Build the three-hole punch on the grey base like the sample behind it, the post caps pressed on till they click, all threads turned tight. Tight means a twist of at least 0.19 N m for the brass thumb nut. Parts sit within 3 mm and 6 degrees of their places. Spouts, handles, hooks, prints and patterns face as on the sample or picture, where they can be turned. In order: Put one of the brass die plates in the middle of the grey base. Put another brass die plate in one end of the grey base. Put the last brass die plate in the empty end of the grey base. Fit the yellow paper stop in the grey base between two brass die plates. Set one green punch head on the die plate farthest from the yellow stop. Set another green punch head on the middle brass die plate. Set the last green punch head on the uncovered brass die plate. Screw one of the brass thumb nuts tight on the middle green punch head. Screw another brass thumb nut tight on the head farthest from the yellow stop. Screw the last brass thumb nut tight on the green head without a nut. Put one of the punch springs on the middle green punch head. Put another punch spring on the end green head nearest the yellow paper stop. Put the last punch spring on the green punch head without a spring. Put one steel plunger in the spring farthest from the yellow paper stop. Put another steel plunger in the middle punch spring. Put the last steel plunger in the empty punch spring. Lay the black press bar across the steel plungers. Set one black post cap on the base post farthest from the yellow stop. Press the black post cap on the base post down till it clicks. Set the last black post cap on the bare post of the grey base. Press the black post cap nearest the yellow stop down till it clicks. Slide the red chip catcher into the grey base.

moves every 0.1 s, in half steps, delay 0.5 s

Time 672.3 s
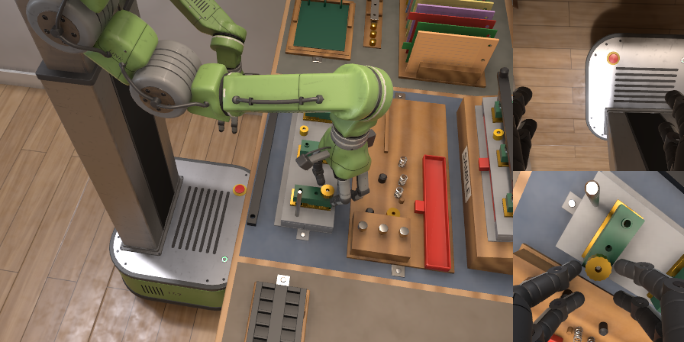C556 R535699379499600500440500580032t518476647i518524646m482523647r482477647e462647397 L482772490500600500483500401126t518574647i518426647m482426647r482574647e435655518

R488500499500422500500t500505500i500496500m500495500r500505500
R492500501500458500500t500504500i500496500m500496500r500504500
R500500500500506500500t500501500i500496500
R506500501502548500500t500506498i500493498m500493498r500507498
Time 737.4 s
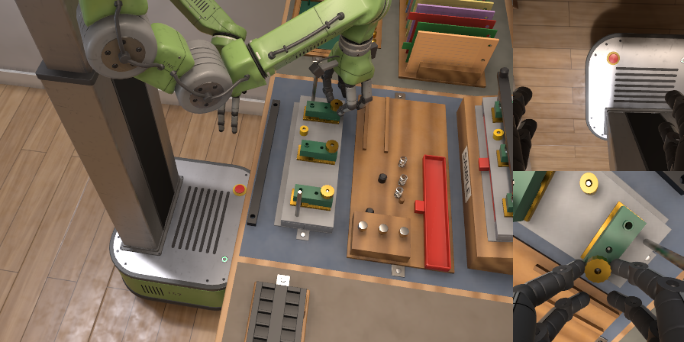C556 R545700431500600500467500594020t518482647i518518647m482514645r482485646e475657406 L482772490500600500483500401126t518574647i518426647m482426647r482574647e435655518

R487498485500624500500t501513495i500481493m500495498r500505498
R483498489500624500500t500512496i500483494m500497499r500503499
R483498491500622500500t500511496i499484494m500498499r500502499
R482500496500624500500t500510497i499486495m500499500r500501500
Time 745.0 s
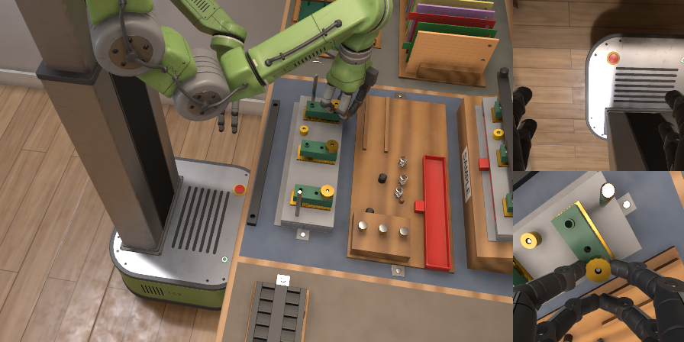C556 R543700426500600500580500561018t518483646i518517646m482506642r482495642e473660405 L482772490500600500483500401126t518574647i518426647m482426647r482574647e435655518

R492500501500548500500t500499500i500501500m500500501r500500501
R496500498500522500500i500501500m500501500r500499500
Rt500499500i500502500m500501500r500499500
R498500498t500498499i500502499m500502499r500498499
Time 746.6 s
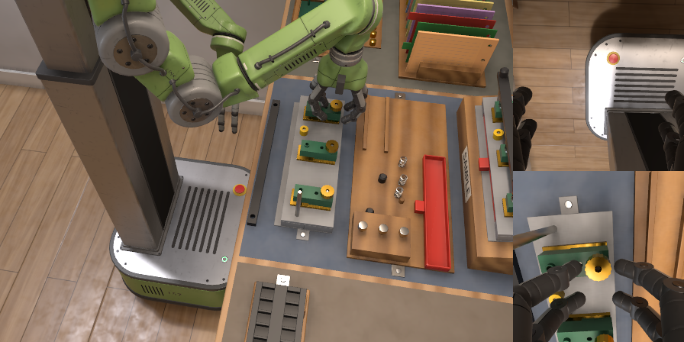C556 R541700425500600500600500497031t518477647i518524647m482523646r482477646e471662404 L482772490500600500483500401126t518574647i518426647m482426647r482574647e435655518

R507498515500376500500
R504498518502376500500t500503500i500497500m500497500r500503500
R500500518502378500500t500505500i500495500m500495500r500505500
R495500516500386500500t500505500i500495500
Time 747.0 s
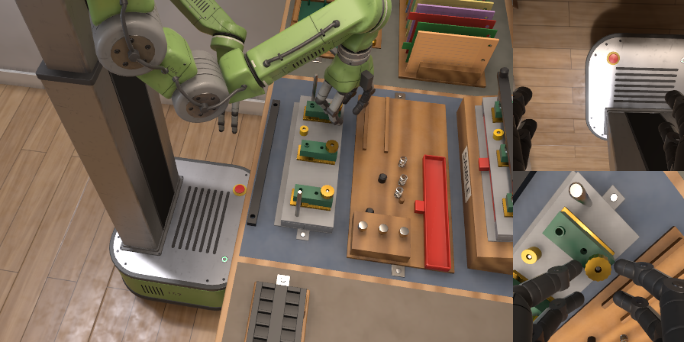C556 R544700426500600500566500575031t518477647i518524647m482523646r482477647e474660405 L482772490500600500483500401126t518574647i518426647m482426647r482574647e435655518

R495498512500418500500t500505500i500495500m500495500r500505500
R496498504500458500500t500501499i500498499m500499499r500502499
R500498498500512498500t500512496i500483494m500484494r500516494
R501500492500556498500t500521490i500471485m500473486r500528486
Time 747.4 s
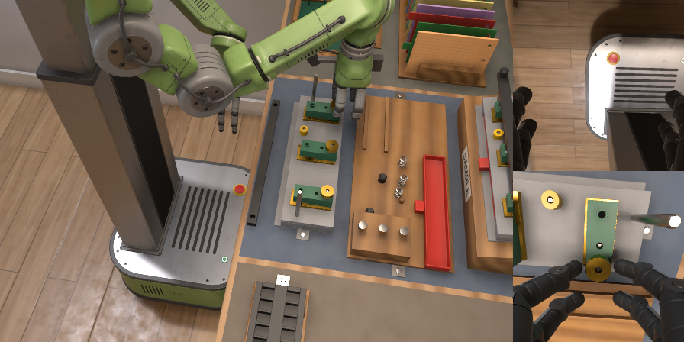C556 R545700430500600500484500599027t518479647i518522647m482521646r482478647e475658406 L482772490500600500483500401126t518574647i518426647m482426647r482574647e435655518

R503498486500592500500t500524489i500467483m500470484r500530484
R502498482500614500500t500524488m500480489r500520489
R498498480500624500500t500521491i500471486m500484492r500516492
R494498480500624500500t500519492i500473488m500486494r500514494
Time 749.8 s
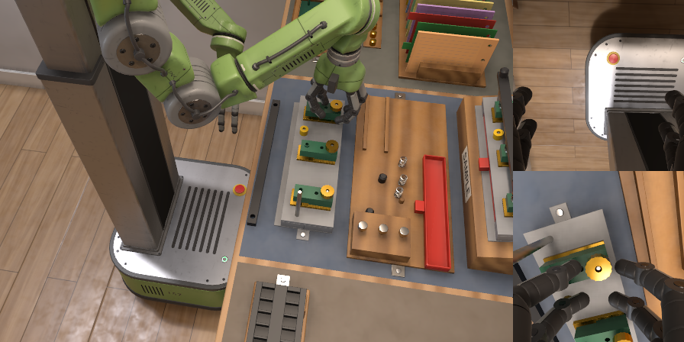C556 R539700425500600500591500459032t519476646i518524646m482520646r482480646e470663404 L482772490500600500483500401126t518574647i518426647m482426647r482574647e435655518

R514500505500390500500
R513500507500390500500
R511498509500390500500t500503500i500498500m500498500r500502500
R509498513500390500500t500506500i500496500m500495500r500505500
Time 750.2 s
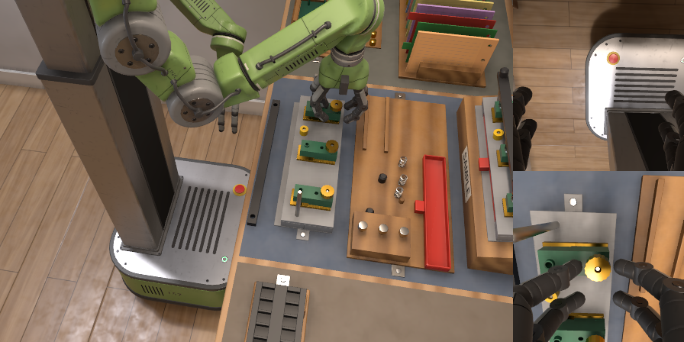C556 R541700425500600500600500508030t519477647i518523646m482523647r482477647e472662404 L482772490500600500483500401126t518574647i518426647m482426647r482574647e435655518

R507498515500394500500
R503500512500418498500t500505500i500496500m500495500r500505500e500486502 Le500502500
R501500506502454498500t500501499i500496500m500496500r500504500
R498498498502502500500t499505498i500495498m500495498r500505498
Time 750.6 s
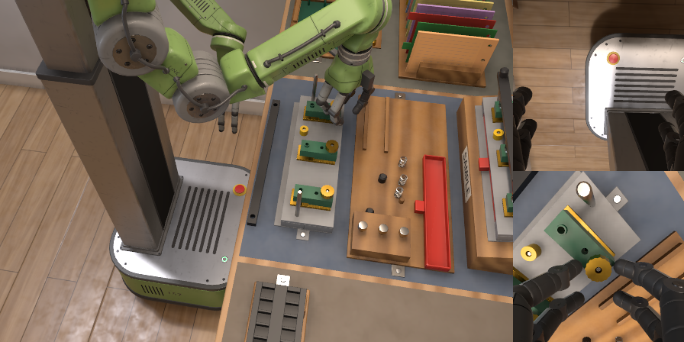C556 R544700426500600500564500577030t519477647i518523646m482523647r482477647e474660405 L482772490500600500483500401126t518574647i518426647m482426647r482574647e435655518

R497498492500544500500t499512495i500485494m500486494r500514494
R495500488500578500500t500519492i500476489m500478489r500522489
R493500487500600500500i500476489m500480491r500520491
R489498487500610500500t500518493i500476490m500488495r500512495
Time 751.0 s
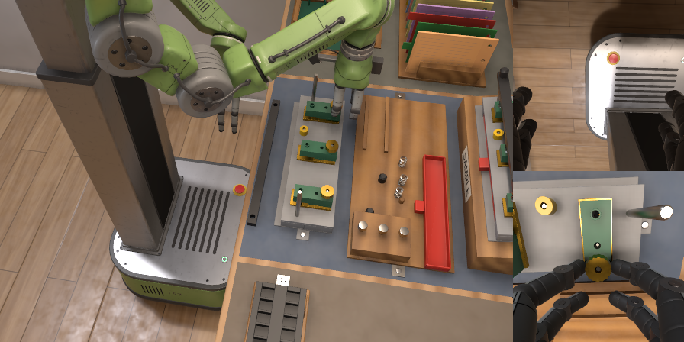C556 R545700429500600500512500599022t519481647i518519647m482517647r482482647e475658406 L482772490500600500483500401126t518574647i518426647m482426647r482574647e435655518

R487498487500610500500t500517493i500477491m500490496r500510496
R485498491500610500500t500516493i500479491m500491496r500509496
R483498493500612500500t500514495i500481493m500493497r500507497
R484498497500612500500t500512495i500483493m500495498r500505498
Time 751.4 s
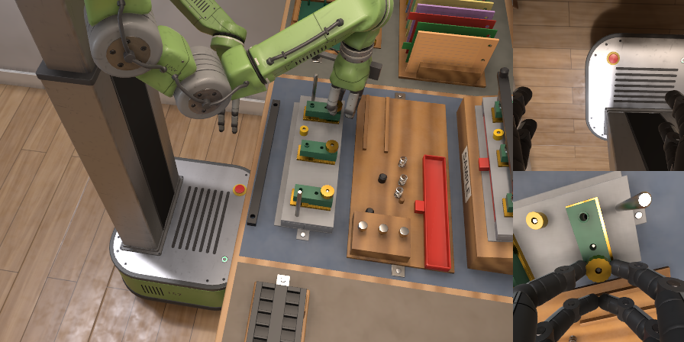C556 R544700427500600500556500583018t519483646i518518646m482505641r482494641e474659405 L482772490500600500483500401126t518574647i518426647m482426647r482574647e435655518

R484500499500608500500t500509497i500487496m500497499r500503499
R488500501500580500500t500504498i500495498m500499499r500501499
R492500499500550500500t501500500i500501500m500500499r500500499
R496500498500522500500t500500499i500501500m500501500r500499500
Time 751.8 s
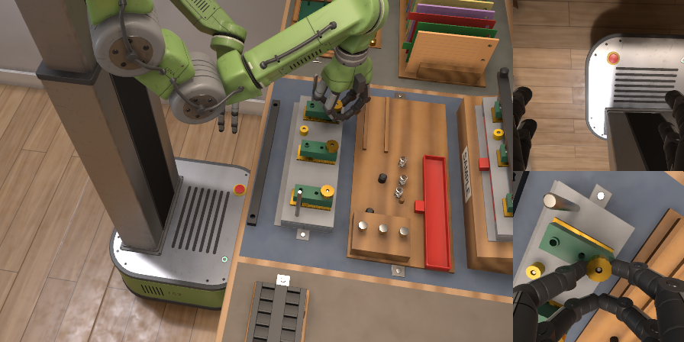C556 R541700425500600500598500518019t518484646i518518646m482506642r482494642e471662404 L482772490500600500483500401126t518574647i518426647m482426647r482574647e435655518

Rt500499500i500502500m500501500r500499500
Rt500499499i500502500m500502500r500498500
Rt500496500i500505500m500507501r500493501
Rt500495500i500504500m500511503r500489503
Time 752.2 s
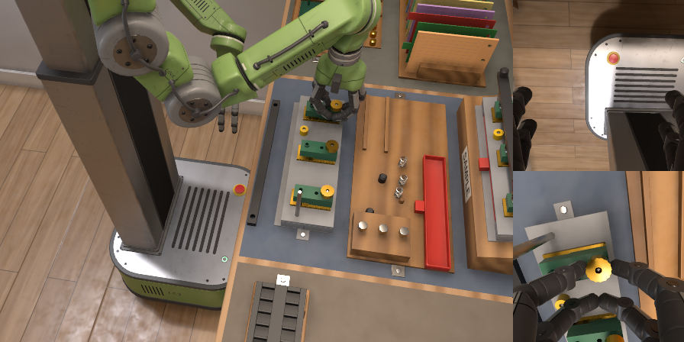C556 R539700425500600500592500461021t518482647i518519646m482507642r482493642e470663404 L482772490500600500483500401126t518574647i518426647m482426647r482574647e435655518

Rt500496500i500502500m500512503r500488503
R500498500500496500500t500499500m500510503r500491503
R502500498500472500500r500494502
R506500495500442500500m500504501
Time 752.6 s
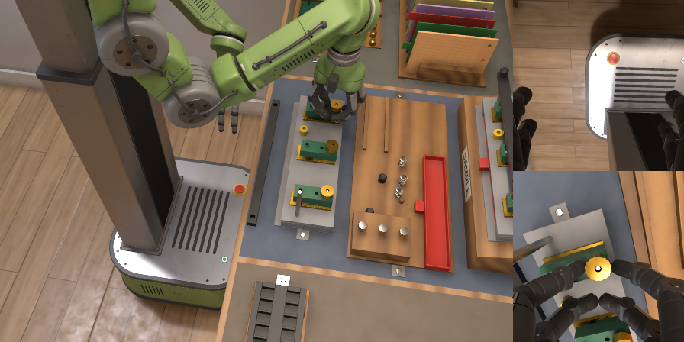C556 R539700425500600500591500458026t518480646i518522646m482509643r482491643e470663404 L482772490500600500483500401126t518574647i518426647m482426647r482574647e435655518

R512500497500412500500
R516500499500394500500r500499500
R516500503500384500500r500499500
R515500507500380500500
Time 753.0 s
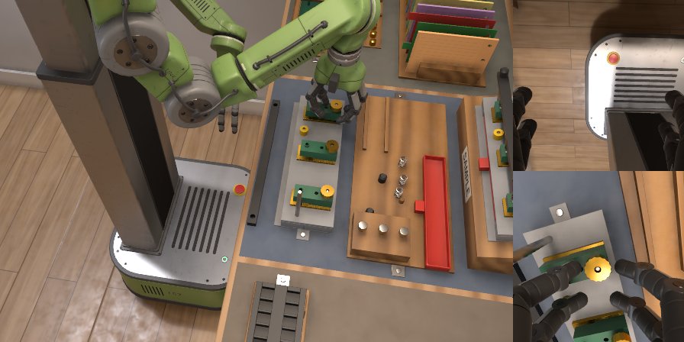C556 R539700425500600500594500465032t518476646i518524646m482521646r482479646e470663404 L482772490500600500483500401126t518574647i518426647m482426647r482574647e435655518

R513498511500380500500
R511498513500382500500
R507498515500380500500
R503500516500380500500
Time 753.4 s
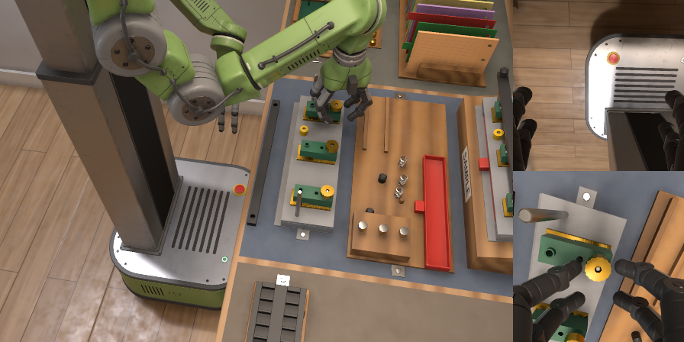C556 R542700425500600500594500535031t518477647i518524646m482523646r482477647e472661404 L482772490500600500483500401126t518574647i518426647m482426647r482574647e435655518

R499500516500380500500
R497500516500388500500t500503500i500497500m500498500r500503500
R497498512500416500500t500505500i500495500m500496500r500505500
R497500506502450500500r500505500
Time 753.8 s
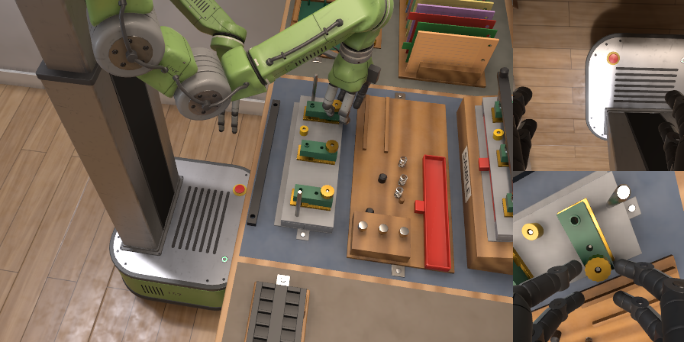C556 R545700428500600500535500594031t518477647i518524646m482523646r482477647e475659405 L482772490500600500483500401126t518574647i518426647m482426647r482574647e435655518

R498498502502478500500t500505500i500495500m500496500r500505500
Rt501500500i500495500m500496500r500505500
Rt500499500i500498500m500496500r500505500
Ri500501500m500496500r500505500
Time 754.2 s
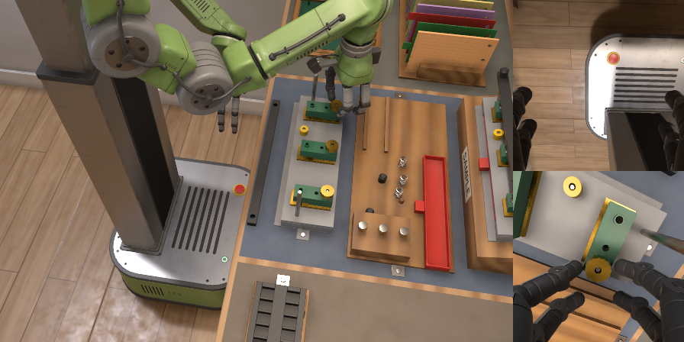C556 R545700431500600500461500592027t518479646i518522646m482522646r482479647e475657406 L482772490500600500483500401126t518574647i518426647m482426647r482574647e435655518

R500500498i500501500m500496500r500505500
Rm500496500r500504500
Rm500496500
Rt500506498i500491497m500493497r500508497
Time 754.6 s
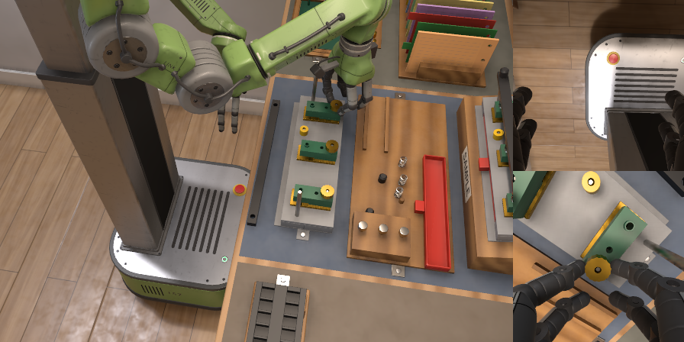C556 R545700431500600500452499588022t519480647i518519647m482517646r482484647e475656406 L482772490500600500483500401126t518574647i518426647m482426647r482574647e435655518

Rt500518493i500475489m500479489r500522488
Rt500527487i500462479m500467479r500534477
Rt500528485i500459475m500468478r500533476
Rt500528485i500459475m500468479
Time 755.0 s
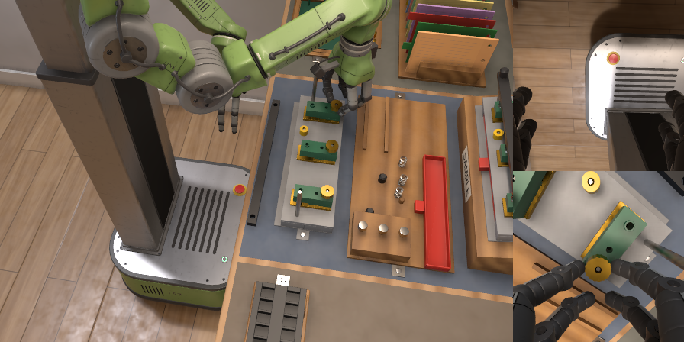C556 R545700431500600500452499588024t518480647i518520647m482513646r482489647e475656406 L482772490500600500483500401126t518574647i518426647m482426647r482574647e435655518

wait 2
R500498498500512498500
R499498494500534500500
R501498492500554500500
R501498490500566500500
R499498488500572500500
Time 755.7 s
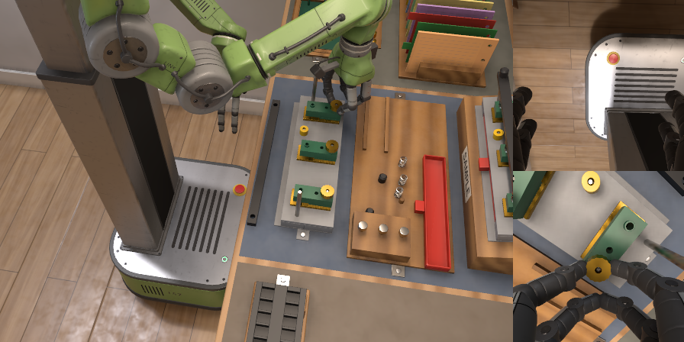C556 R545700431500600500452499588017t518484646i518517646m482506643r482496643e475657406 L482772490500600500483500401126t518574647i518426647m482426647r482574647e435655518

R499498488500574500500
R497498488498574500500
R497498488500574500500
R495498488500574500500
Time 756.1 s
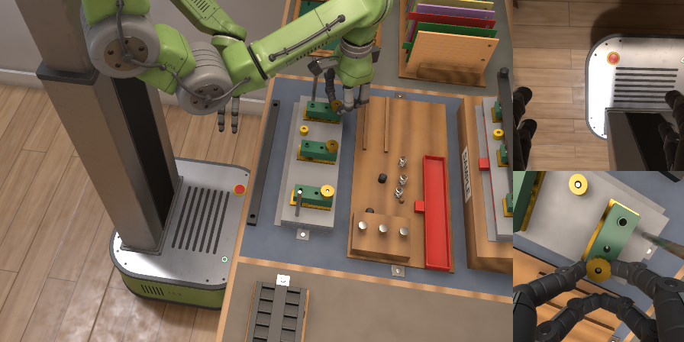C556 R545700430500600500478500597017t518483646i518517646m482506643r482496643e475658406 L482772490500600500483500401126t518574647i518426647m482426647r482574647e435655518

R493498489500574500500
R493498491500574500500
R491498491500574500500
R489498491500574500500
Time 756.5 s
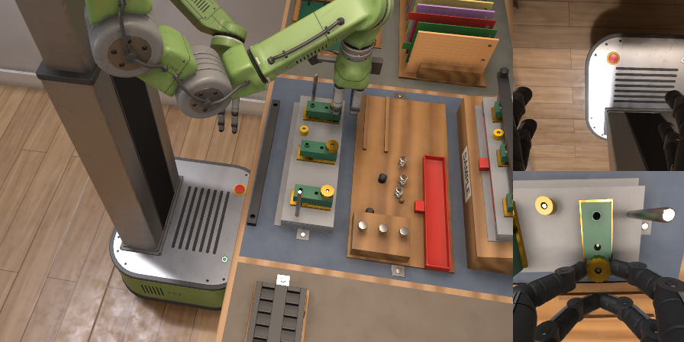C556 R545700428500600500529500596017t517484646i518517646m482506643r482496643e474659405 L482772490500600500483500401126t518574647i518426647m482426647r482574647e435655518

R489498493500574500500
R490498495500572500500
R488498495500572500500
R488498497500574500500
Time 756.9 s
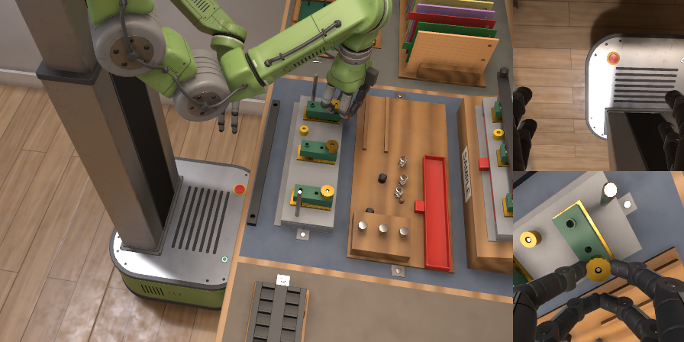C556 R544700426500600500573500568017t518483646i518517646m482506643r482496643e473661405 L482772490500600500483500401126t518574647i518426647m482426647r482574647e435655518

R488498499500574500500
R488498499502570500500
R490498501502566500500
R492498501500548500500t502528485i499459475
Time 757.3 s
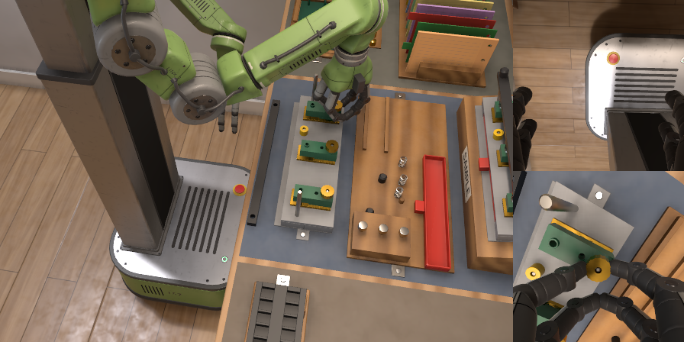C556 R542700425500600500597500523017t518483646i518517646m482506643r482496643e471662404 L482772490500600500483500401126t518574647i518426647m482426647r482574647e435655518

R494498499500524500500i499460476
Ri498459475
R498500498500500500500i498459475
R497498494500500500500i498460475
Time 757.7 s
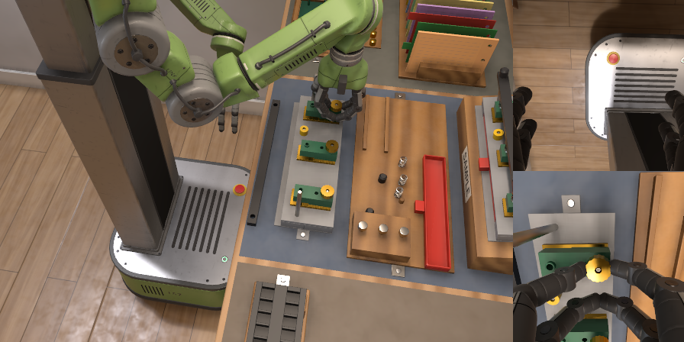C556 R540700425500600500596500473018t517483646i518517646m482506643r482496643e470663404 L482772490500600500483500401126t518574647i518426647m482426647r482574647e435655518

R495498494i498460476
Ri498460475
Ri499460475
Ri499460475
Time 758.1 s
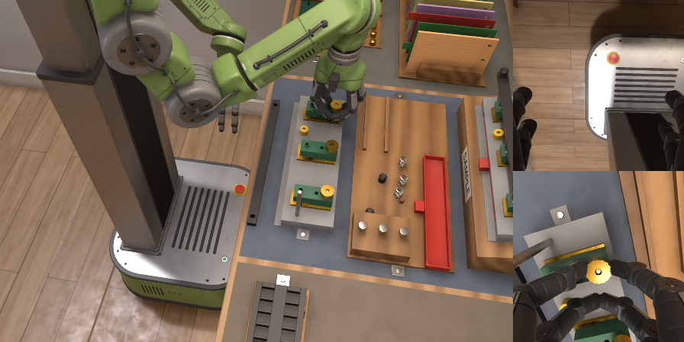C556 R539700426500600500591500459017t519484645i518517646m482506643r482496643e470663404 L482772490500600500483500401126t518574647i518426647m482426647r482574647e435655518

R498498498i499460475
hold
hold
hold
Rt500523489i499465480m500473483r500528482
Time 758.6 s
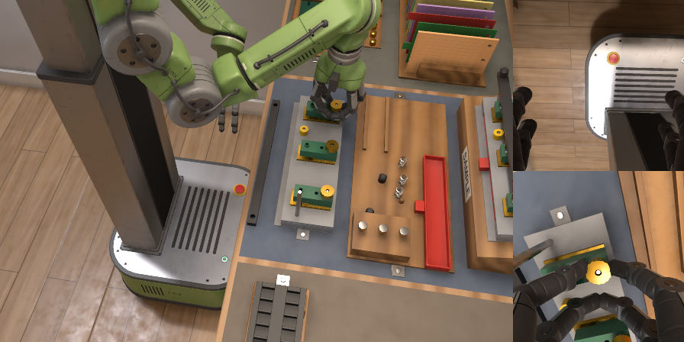C556 R539700426500600500591500458016t519484645i518516646m482506643r482496643e470663404 L482772490500600500483500401126t518574647i518426647m482426647r482574647e435655518

Rt500510496i500484494m500488494r500513494
Rt500499500i500500501m500501500r500499500
Rt500499500i500501500m500502500r500498500
Rt500499500i500501500m500503500r500497500
Rt500499500i500501499m500503500r500497500
R498500498t500496500i500503499m500505500r500495500
Rt500493500i500506499m500512502r500486501
